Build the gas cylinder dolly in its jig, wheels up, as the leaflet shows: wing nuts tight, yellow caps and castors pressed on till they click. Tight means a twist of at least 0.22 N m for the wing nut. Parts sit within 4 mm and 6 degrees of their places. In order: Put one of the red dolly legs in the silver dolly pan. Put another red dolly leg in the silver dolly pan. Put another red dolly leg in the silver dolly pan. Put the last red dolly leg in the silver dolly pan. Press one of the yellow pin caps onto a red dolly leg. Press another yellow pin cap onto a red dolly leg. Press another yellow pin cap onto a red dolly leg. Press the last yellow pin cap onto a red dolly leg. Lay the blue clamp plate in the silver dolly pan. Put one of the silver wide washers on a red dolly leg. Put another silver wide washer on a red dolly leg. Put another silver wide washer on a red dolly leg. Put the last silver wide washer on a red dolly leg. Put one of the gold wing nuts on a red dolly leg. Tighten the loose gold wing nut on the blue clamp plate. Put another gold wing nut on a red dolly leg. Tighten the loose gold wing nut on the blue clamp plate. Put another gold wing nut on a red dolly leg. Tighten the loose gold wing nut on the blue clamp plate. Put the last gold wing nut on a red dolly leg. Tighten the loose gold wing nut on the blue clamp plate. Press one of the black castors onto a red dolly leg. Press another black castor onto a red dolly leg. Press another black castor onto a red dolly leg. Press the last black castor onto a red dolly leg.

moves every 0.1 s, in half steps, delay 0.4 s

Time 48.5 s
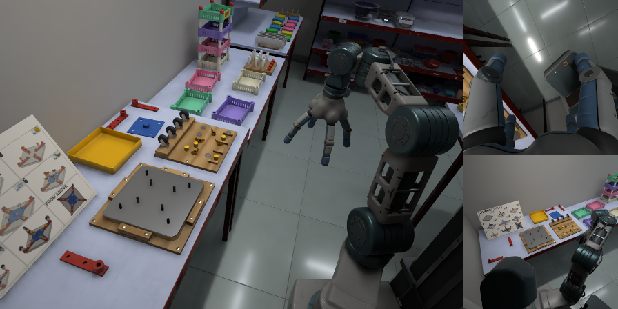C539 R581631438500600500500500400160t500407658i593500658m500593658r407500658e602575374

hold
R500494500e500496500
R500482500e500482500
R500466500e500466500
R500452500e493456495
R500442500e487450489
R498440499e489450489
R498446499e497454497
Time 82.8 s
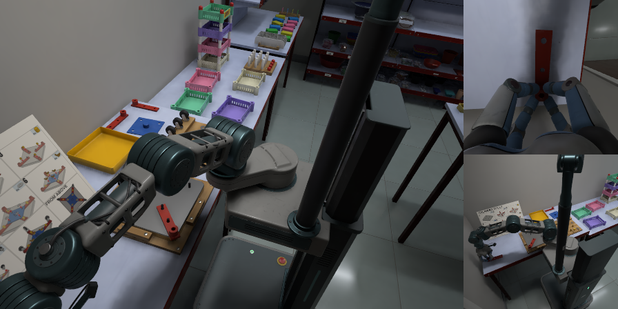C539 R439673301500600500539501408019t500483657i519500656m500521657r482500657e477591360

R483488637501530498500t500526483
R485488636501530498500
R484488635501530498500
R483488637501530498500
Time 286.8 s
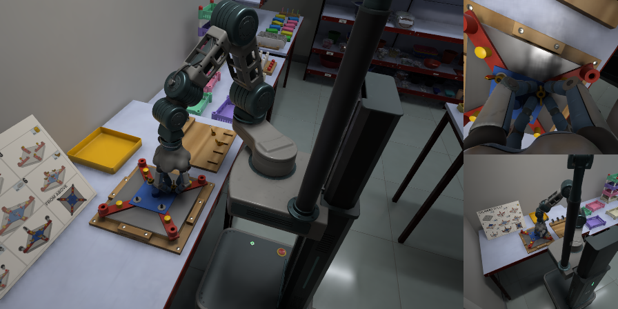C539 R471671423500600500575500434023t500479658i521500657m500522657r479500657e510556458

Rt500503498i496500498m500496498r504500498
Rt500508495i488500493m500487493r512500493
Rt500513492i480500488m500478488r520500488
R500500500500516500500t500514491i478500486m500477486r522500486
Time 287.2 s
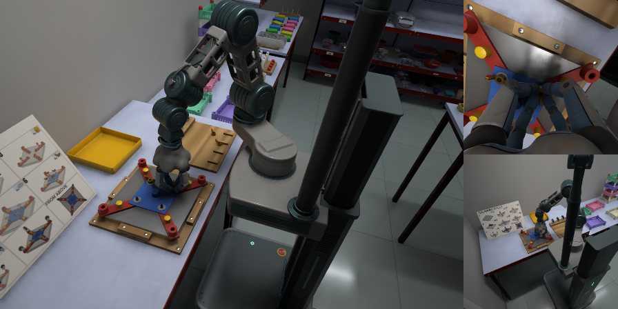C539 R471671423500600500575500434014t500484658i517500658m500517658r483500658e510556458

R500500500500558500500t500513492i479500487r521500487
R500500500500594500500t500513493m500478487
R500500500500608500500r520500488
R500500500500600500500e506508500
R500500500500576500500
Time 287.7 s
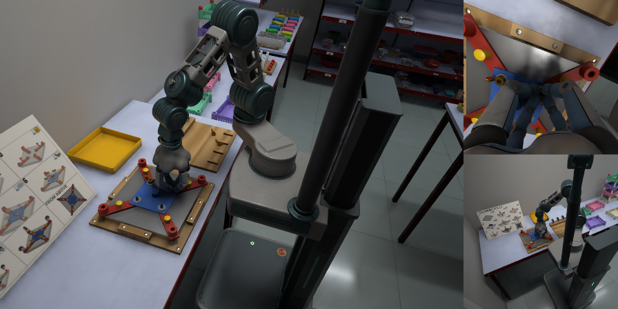C539 R471671423500600500569500428010t500486656i514500657m500516657r485500657e510556458

R500500500500546500500
R498502499501520498500
hold
hold
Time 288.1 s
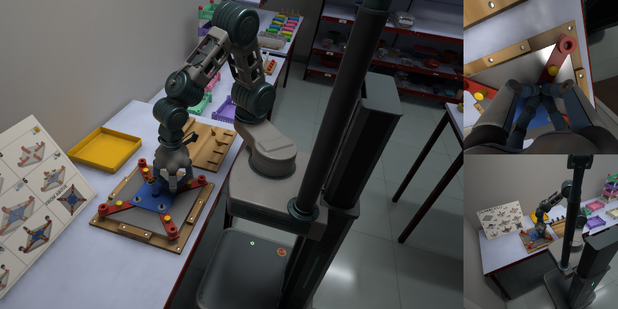C539 R472671423500600500506500400010t500486656i514500657m500515657r486500656e511556458

R500502500500544500500
R500502500500590500500
R500500500500612500500
R498500499500608500500
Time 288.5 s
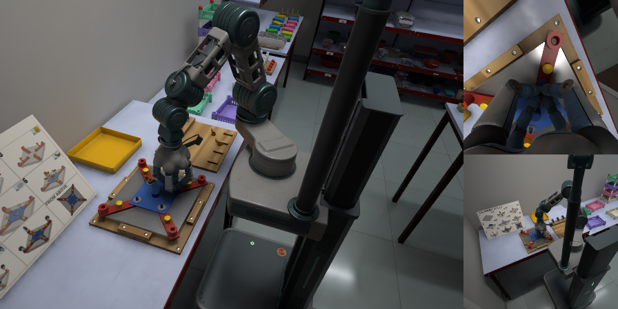C539 R472671423500600500491500400010t500486656i514500657m500515657r486500656e511557458

R497502501500584500500
R499506502500554500500t500510495i489500494m500485491r510500495
R499506502500528500500i488500493m500484491r511500494
Rt500511494i487500492m500482490r512500493
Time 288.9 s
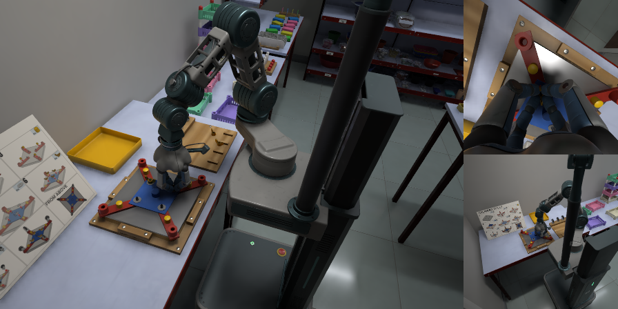C539 R472671423500600500437500423010t500486656i513500656m500515657r487500655e511557458

Rt500512493i486500491m500481489r513500492
hold
hold
R499506502500528500500
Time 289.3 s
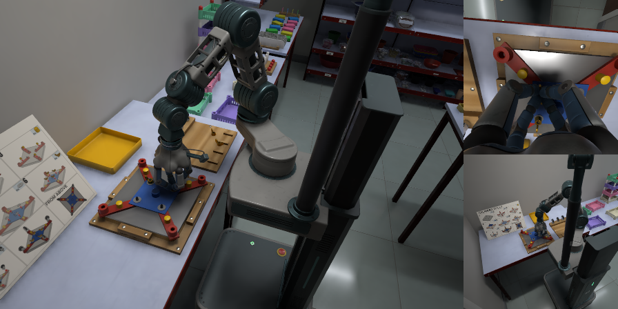C539 R472671423500600500414500449008t500487656i509500654m500514656r491500654e511557458

R499506502500554500500
R499506502500556500500i485500491r514500492e504508500
R499506502500544500500
R499506502500526500500
hold
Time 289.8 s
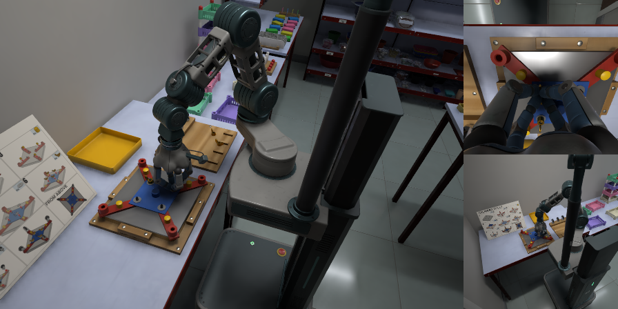C539 R472671423500600500409500460008t500487656i509500654m500514656r491500653e512557458

hold
R499506502500526500500
R497506501500548500500
R497506501501552498500t500511494i484499490m501482489
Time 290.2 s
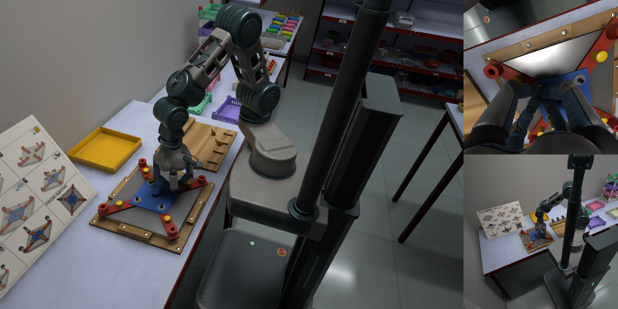C539 R472671423500600500401500484008t500487656i509500654m500514656r491500654e512558459

R497506501500542500500
R497506501500526500500
hold
hold
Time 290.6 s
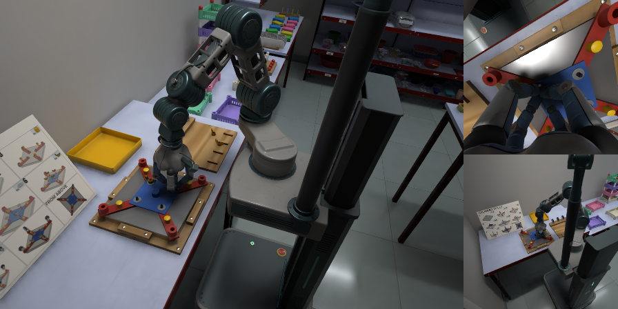C539 R472671423500600500400500504008t500487656i509500653m500514656r491500654e513558459

R497504501500488500500t500509496i488499493m501486493r511499494
R497504501500474500500t500503499i496500498m500495498r504500498
R497502501500478500500t500499500i501500500m500501500r499500500
R497498501t500497500i503500500m500504500r497500500
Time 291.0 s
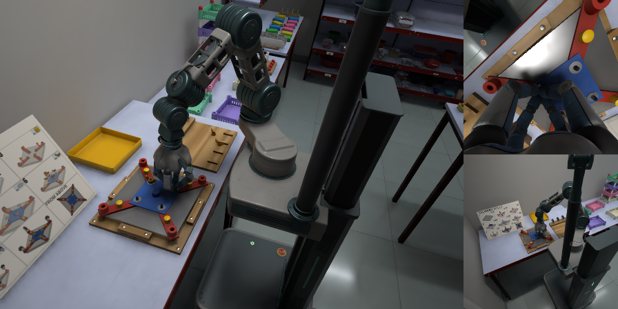C539 R472671423500600500402500518009t500486656i509500653m500514656r491500654e512558459

R499480502t500495499i506500500m500505499r494500500
R500460504t500492500i511500502m500508500r488500502
R505458519500492500500i512500504r486500504
R512470541500482500500t500496501m500505501r491500503
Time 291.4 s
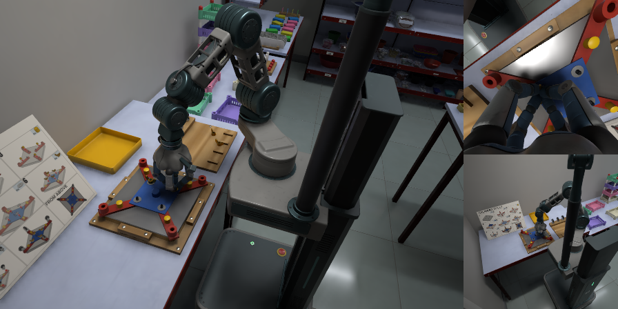C539 R472671423500600500400500506011t500485657i509500654m500515657r491500654e512558459

R522486575500466500500m500502501
R531500602500454500500r499500501
R537508620500446500500
R539510625502444501500
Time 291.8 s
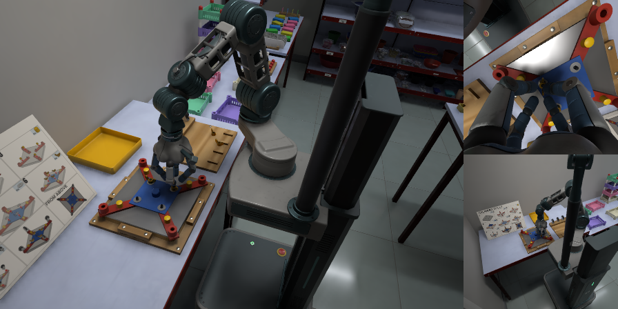C539 R472664426500600500400500502026t500477657i520500656m500522657r479500656e516556462

R538510627502444501500
R538512627502444501500
R538512627501442498500e551502522
R539510625503442499500
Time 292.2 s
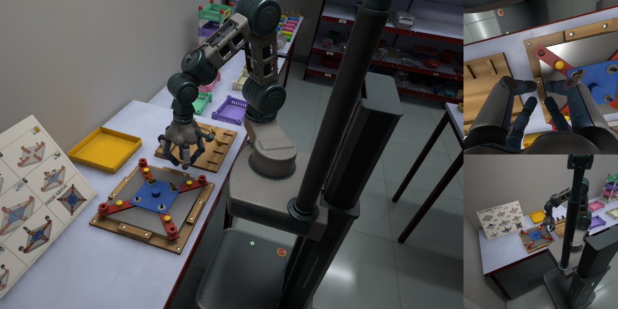C539 R478664447500600499405500470028t500477657i523500657m500524657r477500657e526553472

R541510626502442501500
R535512625502444501500
R535512623502446501500
R537508615502448501500
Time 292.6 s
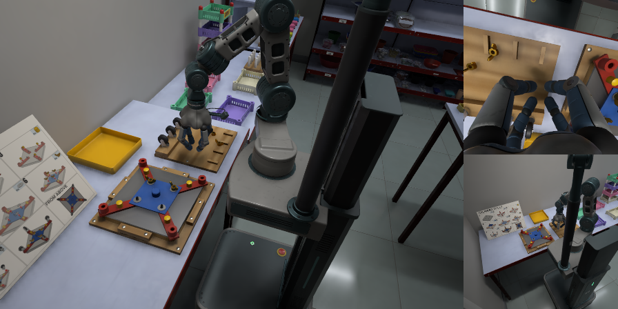C539 R486666473500600499424500435028t500477657i523500657m500523657r477500657e538552479

R529506591502458501500
R518506563503470499500
R507504531503484499500
R503500510
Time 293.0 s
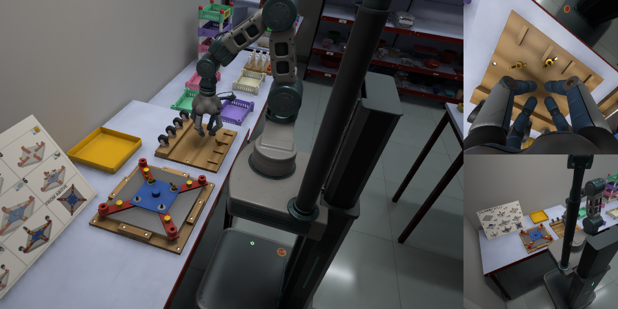C539 R494668499500600499455499411028t500477657i523500657m500523657r477500657e543552484

hold
hold
R498500499
hold
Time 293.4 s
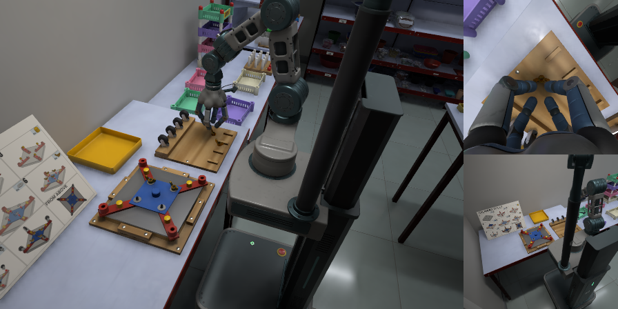C539 R498669510500600499472500404028t500477657i523500657m500523657r477500657e544553488

hold
R498500499
hold
R498500499
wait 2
R506514500500502500500
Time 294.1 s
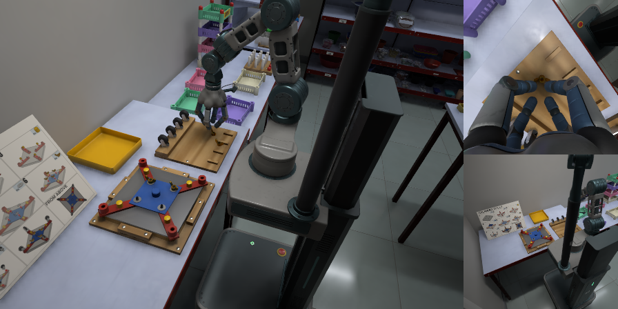C539 R498669510500600500472500404028t500477657i523500657m500523657r477500657e544553488

R514528503
R517542505500504500500
R516546504
R508540501
R502526501
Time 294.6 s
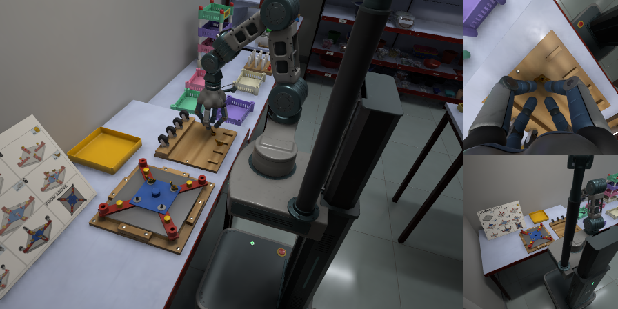C539 R498670510500600500471500404028t500477657i523500657m500523657r477500657e543553488

R500512500
hold
hold
hold
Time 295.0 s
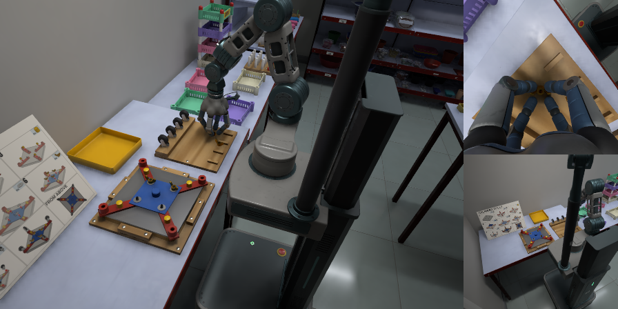C539 R500679511500600500470500405028t500477657i523500657m500523657r477500657e539555492

Rt500504500i495500500m500495500r505500500
hold
Rt500504500m500495500
R500502500t500504500i495500500m500495500r505500500
Rt500504500i495500500m500495500r505500500
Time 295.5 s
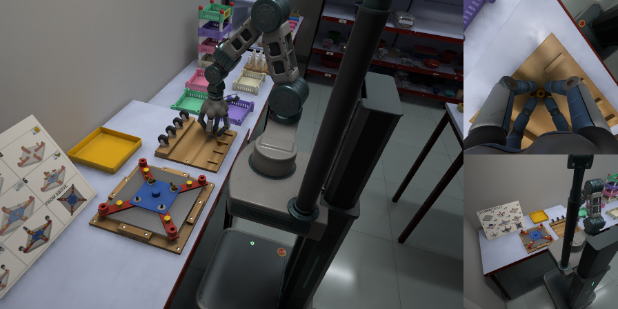C539 R500680511500600500470500405028t500477657i523500657m500523657r477500657e537556492

Rt500504500i495500500m500495500r505500500
Rt500499500i499500500m500498500r499500500
Rt500502498i495500497m500496497r505500497
Rt500506497i491500495m500491495r509500495
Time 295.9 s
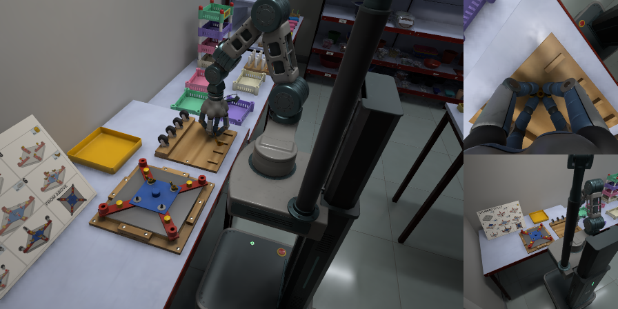C539 R501680511500600500470500405017t500482657i517500657m500517657r482500657e538556492

Rt500509496i488500493m500488493r513500493
Rm500489494r512500494
Rt500507497
R500498500i489500495
R500480500
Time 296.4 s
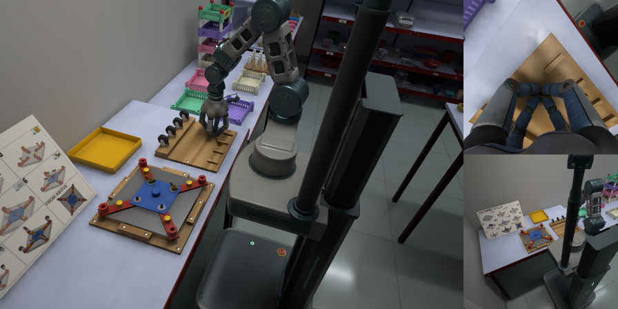C539 R501680511500600500470500405013t500483657i516500657m500515657r484500657e537556492

R500462496m500490495
R494458476500496500500
R485468451500492500500
R471476420500486500500e512494468
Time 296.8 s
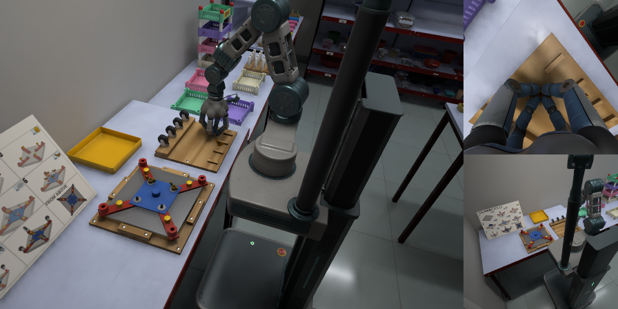C539 R501680511500600500470500405012t500484657i515500657m500515657r484500657e538556492

R464482396498482499500e502502467
R460484381498478499500
R460486377498478499500
R457486378500478500500
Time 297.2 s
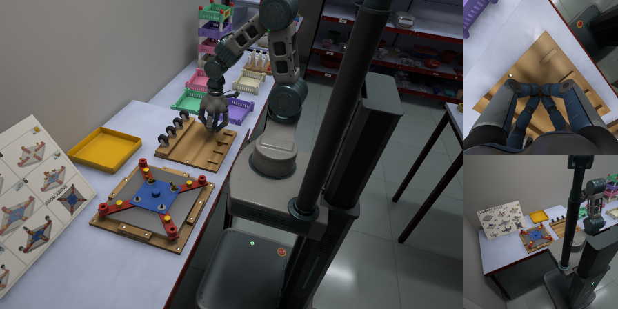C539 R499673506500600500472500404012t500484657i515500657m500515657r484500657e543553488

R457486378500480500500
R460484377497478501500
R460486377498478499500
R459486379498478499500
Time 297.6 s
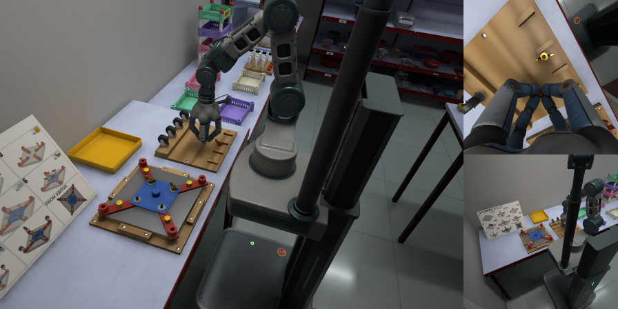C539 R491669483500600500486500401012t500484657i515500657m500515657r484500657e542553481

R457486378498478499500
R457486378498478499500
R459486379499480502500
R459486379499480502500
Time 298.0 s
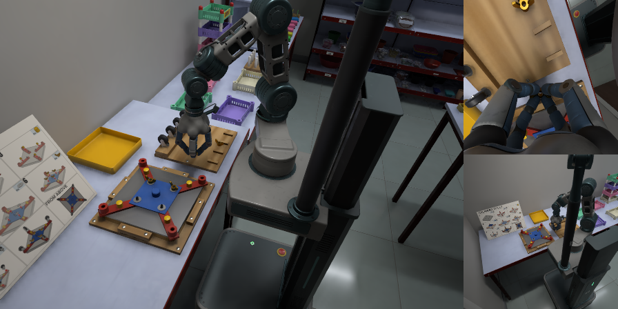C539 R483666458500600501502501400012t500484657i515500657m500515657r485500657e533552476

R459486379497478501500e444522440
R461496386498480499500
R467510397500482500500
R476526428499488502500
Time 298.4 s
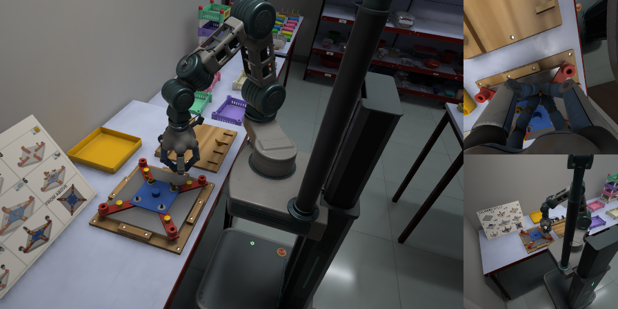C539 R475663432500600500517500401012t500484657i515500657m500515657r485500657e521554466

R486534460497492501500
R495524490
hold
hold
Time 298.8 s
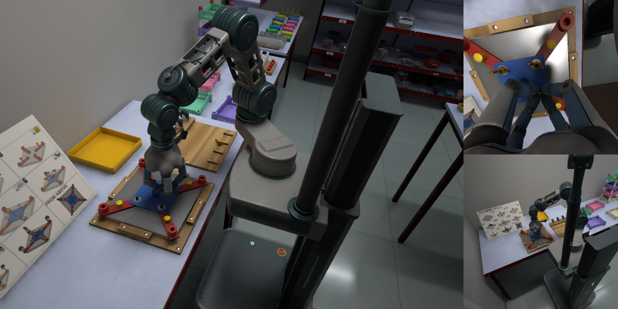C539 R467663409501600501531500405012t500484657i515500657m500515657r485500657e509559453

R500498500
hold
R500502500
R500504500i488499494r511499495
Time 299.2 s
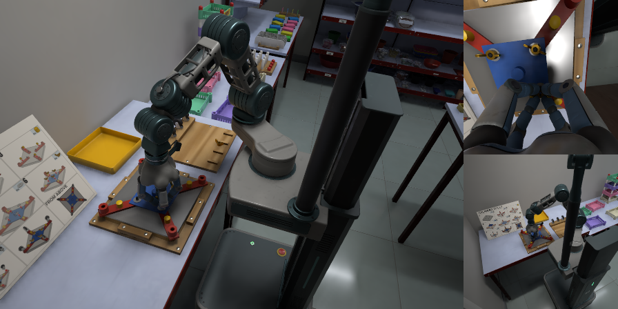C539 R465668403500600500534500406012t500484657i515500657m500515657r485500657e505562448

R500506500
R498508499
R500512500
R500512500
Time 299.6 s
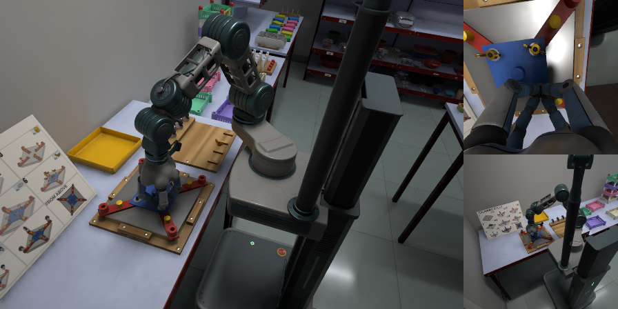C539 R465668403500600500534499406012t500484657i515500657m500515657r485500657e505562448

R500512500
R500508500
hold
R500500500
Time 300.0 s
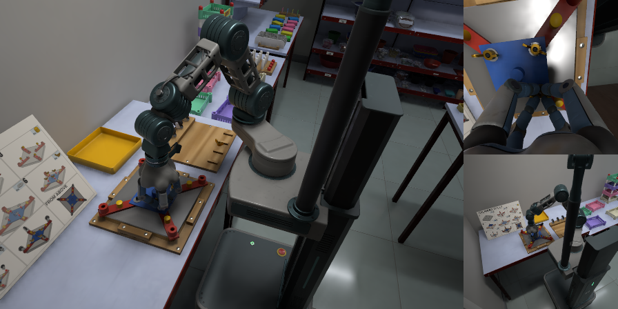C539 R465670403500600500534500406012t500484657i515500657m500515657r484500657e504562448

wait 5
Rt500504498i493499497m500495498r506499497
Rt500501500i499500500m500499500r501500500
Rt500498500i502500500m500502500r498500500
Rt500496500i504500500m500504500r496500500
Rt500490500i510500500m500510500r490500500
Rt500478500i522500500m500521500r478500500
Rt500482500i519500500r482500500
Rt500489500i513500500
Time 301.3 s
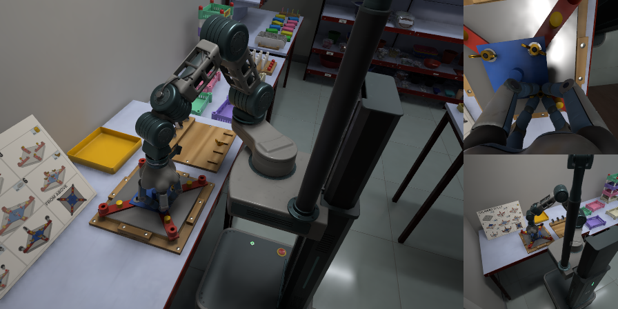C539 R465671403500600500534499406015t500483657i517500658m500517657r483500657e504562447

hold
hold
R500494496494500498500t500498501m500503501
R504480484480500492500m500504501
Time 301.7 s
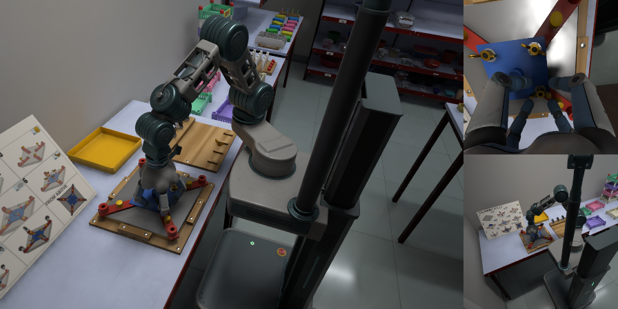C539 R465671403500600499534499406052t500464657i535500658m500535657r465500657e504563447

R514476480473500492500
R532484485483500495500
R540494481m500500501
R532500467t500501500m500499500
R513500460
